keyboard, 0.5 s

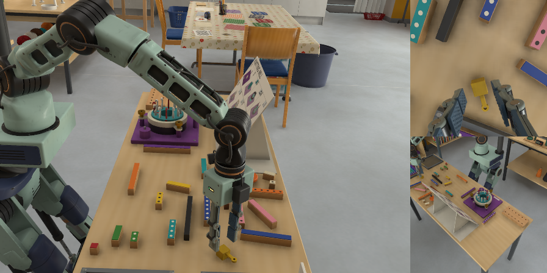R 70 628 714, 0 100 0, 78 0 62, 43. Base. Camera 686, 2 46 89, 100 -4 0

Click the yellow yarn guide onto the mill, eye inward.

> d3 f30
